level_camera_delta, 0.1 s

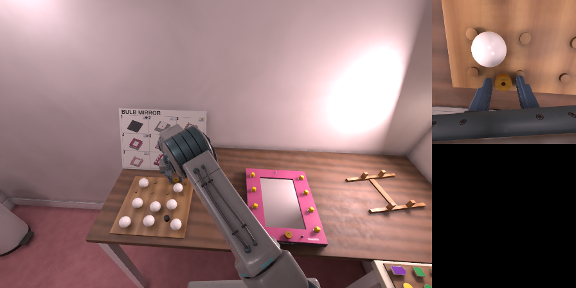R -188 757 600, -1 100 0, -99 -1 -10, 37. Base. Camera 781, 0 67 75, 100 0 0

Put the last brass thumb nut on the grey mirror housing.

R501499500500500500463 B500500500
